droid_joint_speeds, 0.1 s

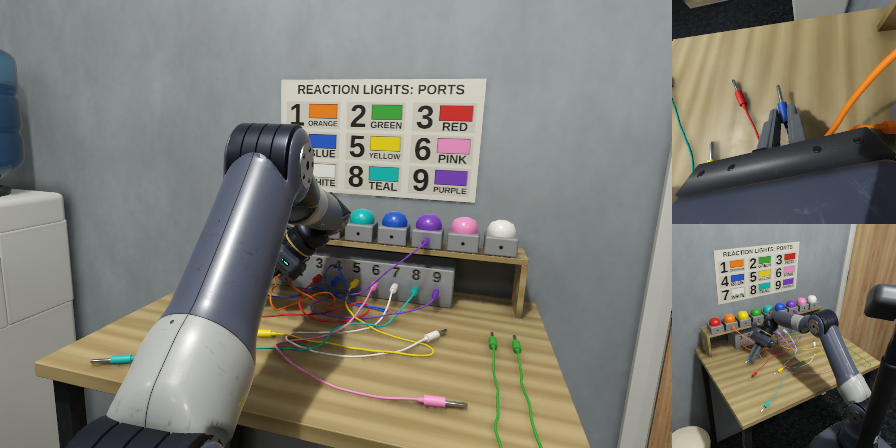R joints -4 53 52 42 87 -109, 607 184 858, -19 65 -73, 96 27 0, 13. Torso joints 340. Base. Camera -175 -219 1175, 94 28 -20, 29 -96 3

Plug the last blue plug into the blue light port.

[0.07, -0.41, 0.33, -0.07, -0.49, 0.60, 1.00, 0.000, 0.000, 0.000, 0.00]
